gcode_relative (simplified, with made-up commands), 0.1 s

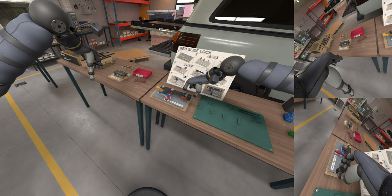R 543 -270 105, -1 0 -100, 76 65 -1, 17, tips 16 30 124, 23 62 125, 6 63 125, -10 43 56, -22 42 51. L 574 203 248, 0 0 -100, -100 0 0, 96, tips 15 12 123, 21 -106 124, 4 -106 125, -13 -107 122, -28 -104 102. Base. Camera 135 -5 453, 75 -5 -66, -6 -100 0

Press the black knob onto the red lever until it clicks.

T1 G91 G1 X12.1 Y19.2 Z0.8 A-0.1 B-0.1 C0.8 S2.0
